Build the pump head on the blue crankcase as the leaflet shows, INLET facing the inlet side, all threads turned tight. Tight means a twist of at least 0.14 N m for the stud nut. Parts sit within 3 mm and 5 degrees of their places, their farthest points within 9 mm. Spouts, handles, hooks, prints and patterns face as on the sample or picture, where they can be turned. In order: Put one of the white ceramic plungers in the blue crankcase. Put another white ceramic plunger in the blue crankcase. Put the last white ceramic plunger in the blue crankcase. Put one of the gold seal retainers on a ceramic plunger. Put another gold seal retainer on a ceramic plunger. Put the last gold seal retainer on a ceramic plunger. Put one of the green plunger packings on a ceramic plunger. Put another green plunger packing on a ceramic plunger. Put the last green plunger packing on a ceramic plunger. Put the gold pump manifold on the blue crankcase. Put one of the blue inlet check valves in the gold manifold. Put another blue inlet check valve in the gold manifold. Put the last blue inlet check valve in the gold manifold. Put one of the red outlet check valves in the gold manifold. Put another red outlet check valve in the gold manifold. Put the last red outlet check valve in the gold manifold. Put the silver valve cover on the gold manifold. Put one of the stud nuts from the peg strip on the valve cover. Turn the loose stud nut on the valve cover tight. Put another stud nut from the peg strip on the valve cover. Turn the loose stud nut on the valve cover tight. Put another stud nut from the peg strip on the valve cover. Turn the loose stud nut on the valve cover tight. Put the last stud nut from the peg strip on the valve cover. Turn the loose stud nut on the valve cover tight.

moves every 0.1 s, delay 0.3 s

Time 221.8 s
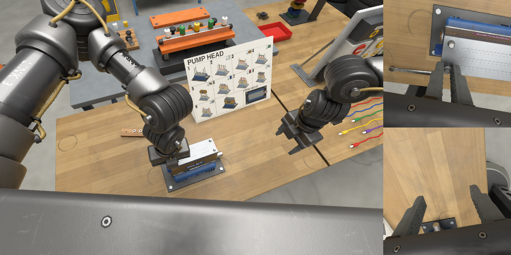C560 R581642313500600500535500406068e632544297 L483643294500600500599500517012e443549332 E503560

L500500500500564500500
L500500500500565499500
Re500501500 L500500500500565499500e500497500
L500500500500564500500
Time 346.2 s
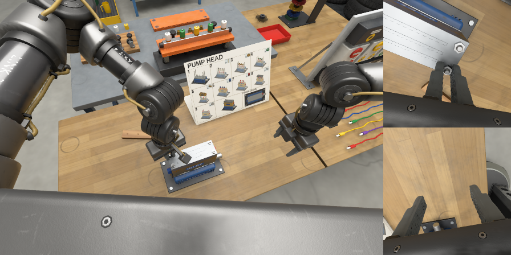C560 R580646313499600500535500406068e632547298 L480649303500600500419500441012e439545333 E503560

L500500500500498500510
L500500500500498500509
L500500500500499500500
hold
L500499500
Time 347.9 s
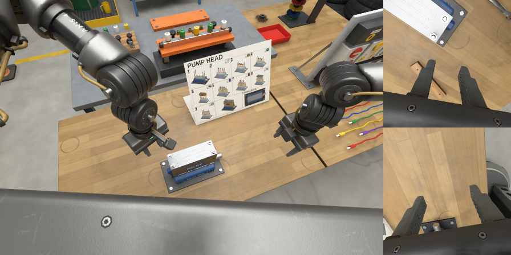C560 R580647313499600500535500406068e632547298 L466631303501600500426500433040e423527330 E503560

L482493502e526443480
L487497502e510473489
L491502502
L494504501
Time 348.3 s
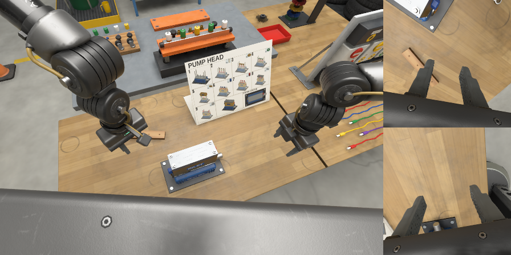C560 R581646313500600500535500406068e633547298 L454624302500600500426500433040e420508323 E503560

hold
hold
hold
hold
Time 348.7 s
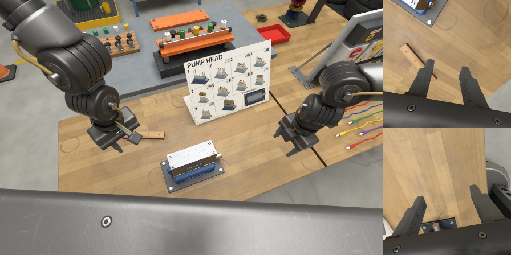C560 R581646313500600500535500406068e632547298 L450624303500600500426500433040e421502321 E503560

hold
hold
hold
hold
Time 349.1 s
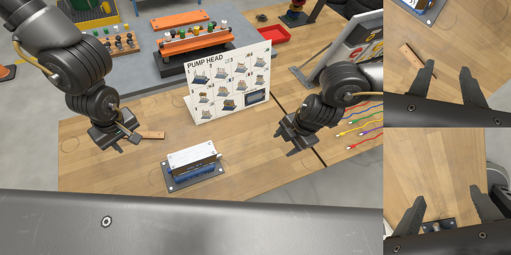C560 R580647313499600500535500406068e631547298 L450624303500600500426500433040e420502321 E503560

hold
hold
hold
hold
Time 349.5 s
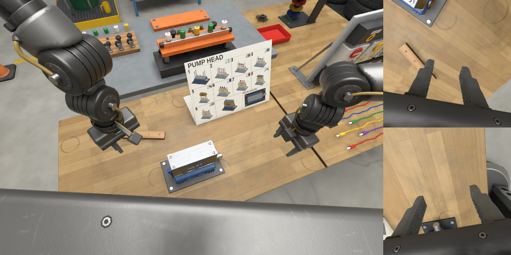C560 R581646313500600500535500406068e632547298 L450624303500600500426500433040e421502321 E503560

hold
hold
hold
hold
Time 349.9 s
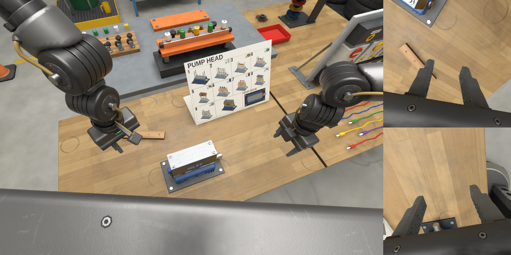C560 R581646313500600500535500406068e632547298 L450624303500600500426500433040e421502321 E503560

hold
hold
hold
hold
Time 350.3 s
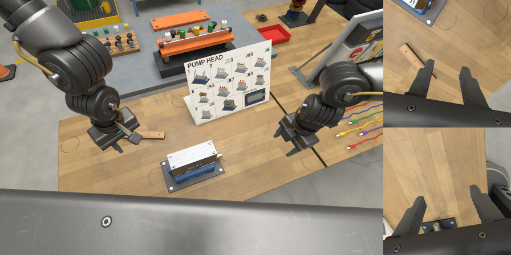C560 R581646313500600500535500406068e632547298 L450624303500600500426500433040e421502321 E503560

done
